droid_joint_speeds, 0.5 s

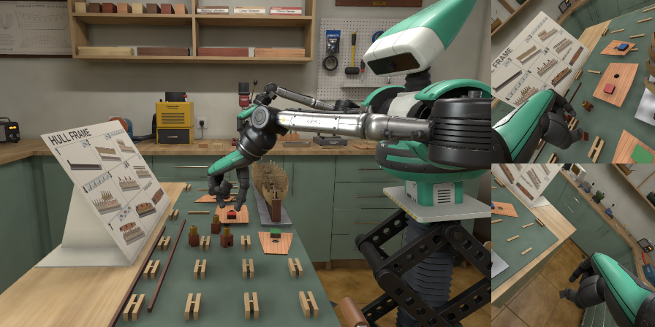R joints 85 78 -61 87 92 -71 -8, 547 -439 173, 0 0 -100, 96 29 0, 4, tips 15 33 124, 16 61 125, 6 44 74, -10 40 66, -21 39 60. L joints 103 71 -95 110 81 -54 19, 534 245 97, 0 0 -100, -91 41 0, 13, tips 15 -27 124, 15 -66 125, 6 -43 74, -10 -40 66, -21 -39 60. Torso joints 241. Base. Camera 442 970 335, 8 -98 -19, -100 -8 1

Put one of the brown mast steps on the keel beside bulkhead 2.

[-0.01, 0.00, -0.01, 0.00, 0.00, 0.02, 0.00, 0.96, 0.000, 0.000, 0.000, 0.000, 0.000, 0.000, 0.000, 0.000, 0.000, 0.000, 0.000, 0.000, 0.000, 0.000, 0.000, -0.07, 0.07, -0.02, -0.05, -0.05, 0.06, 0.01, 0.86, 0.000, 0.000, 0.000, 0.000, 0.000, 0.000, 0.000, 0.000, 0.000, 0.000, 0.000, 0.000, 0.000, 0.000, 0.000, 0.006, 0.000, 0.000, 0.000]
